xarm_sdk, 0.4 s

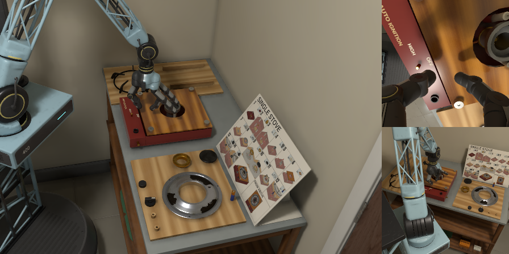R 388 425 129, 0 0 -100, 96 27 0, 31, tips 0 -28 176, 30 125 157, 0 26 178, -30 125 157. Base. Camera 999 -851 1247, -23 72 -65, 93 37 8
arm.set_servo_cartesian([388.5, 425.1, 128.9, 179.7, 0.1, 105.9])
arm.set_gripper_position(170)
arm.move_thumb(0.0, -28.1, 175.6)
arm.move_index(30.3, 124.5, 156.9)
arm.move_middle(0.0, 25.7, 178.3)
arm.move_ring(-30.3, 124.9, 156.8)
base.move(0.0, 0.0, 0.0)

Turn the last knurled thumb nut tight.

arm.set_servo_cartesian([371.2, 449.1, 128.4, 179.6, -0.1, 150.2])
arm.set_gripper_position(172)
arm.move_thumb(0.0, -28.8, 176.0)
arm.move_index(30.3, 124.3, 156.8)
arm.move_middle(0.0, 25.7, 178.2)
arm.move_ring(-30.3, 125.0, 157.1)
